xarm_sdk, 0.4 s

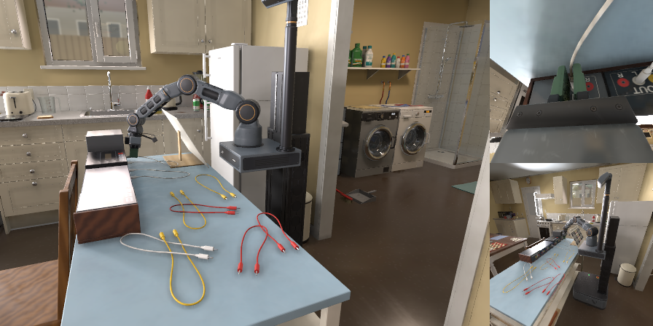R 593 -286 51, 16 0 -99, -1 100 0, 11. Base. Camera 657 1392 472, -37 -89 -28, -92 38 1
arm.set_servo_cartesian([593.3, -285.8, 50.8, -179.9, 9.3, -179.2])
arm.set_gripper_position(96)
base.move(0.0, 0.0, 0.0)

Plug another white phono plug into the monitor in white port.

arm.set_servo_cartesian([602.9, -285.9, 52.7, -179.6, 10.4, -179.1])
arm.set_gripper_position(0)
